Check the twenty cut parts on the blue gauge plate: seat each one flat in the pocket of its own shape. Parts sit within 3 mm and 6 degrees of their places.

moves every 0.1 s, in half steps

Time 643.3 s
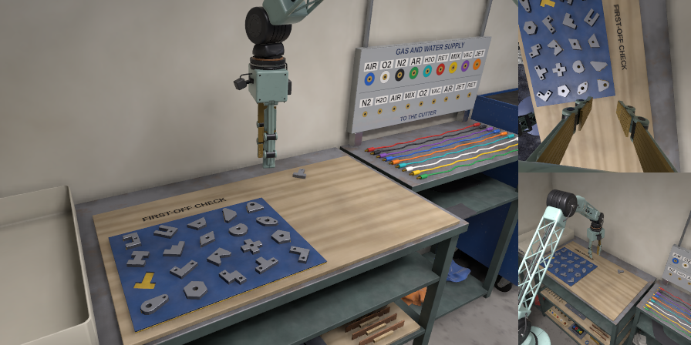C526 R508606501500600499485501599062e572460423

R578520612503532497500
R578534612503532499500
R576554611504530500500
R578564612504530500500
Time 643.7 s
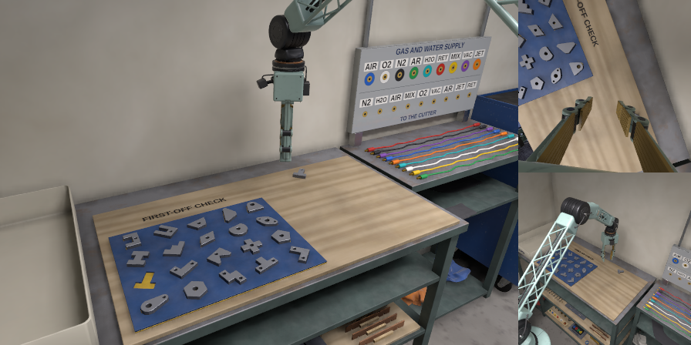C526 R523614525500600498507502600062e578469438

R575570609504530500500
R572574605504530500500
R561574589504526500500
R547568570504520500500
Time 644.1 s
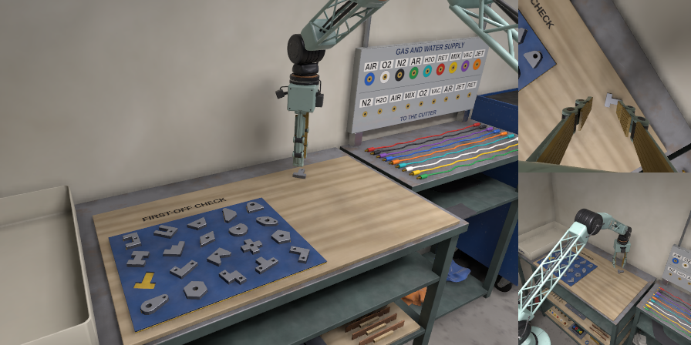C526 R536628545499600498527502596062e584485454

R528556545505512498500
R513542522505506498500
R502526505
R499512502
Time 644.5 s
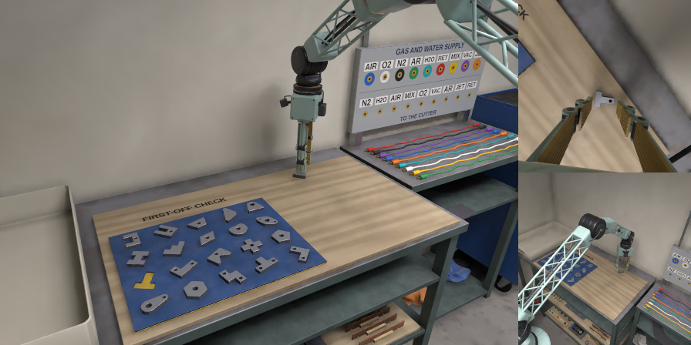C526 R539636549500600499531501595062e585492459

R498504499
R498500499
hold
hold
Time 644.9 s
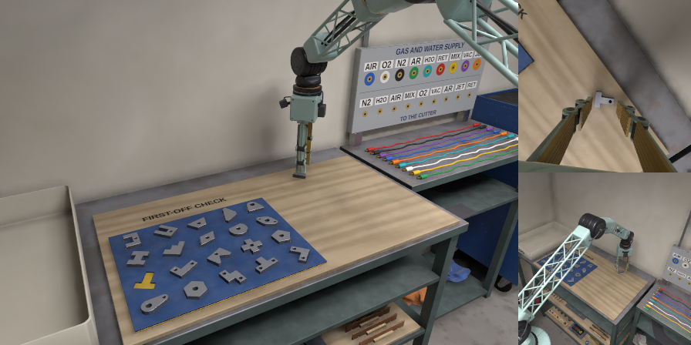C526 R539636549500600500531500595062e585492459

R498494499
R498490499
R496492499
R498500499
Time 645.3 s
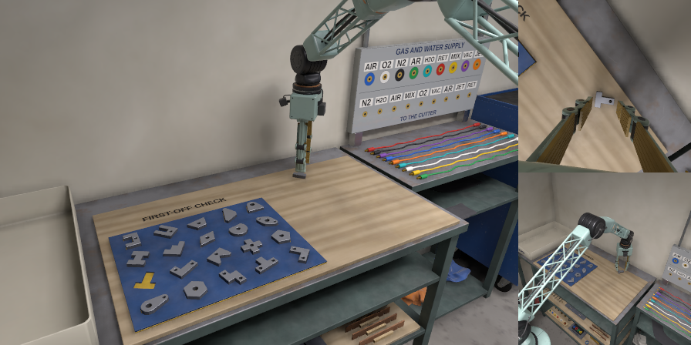C526 R538635549500600500531500595062e585491458

R498508499
R500510500
hold
hold
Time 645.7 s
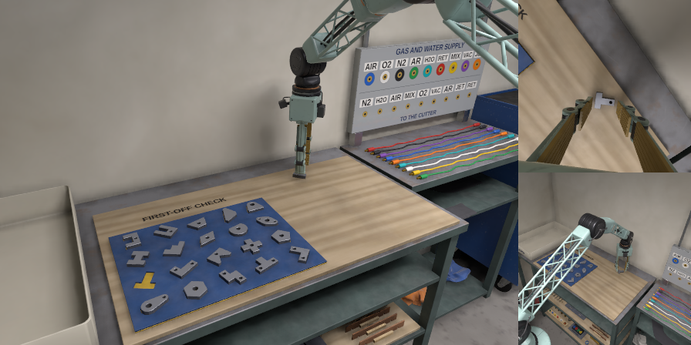C526 R538636549500600500531500595062e584492459

hold
hold
R500510500
R502518501
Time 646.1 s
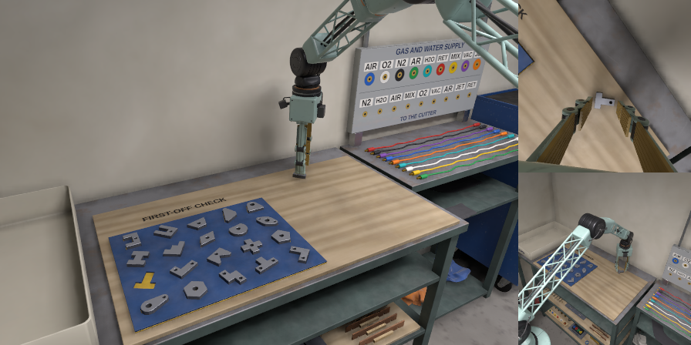C526 R538637549500600500531500595062e584492459

R502524501500502500500
R500520500
R500512500
R500506500500500500481
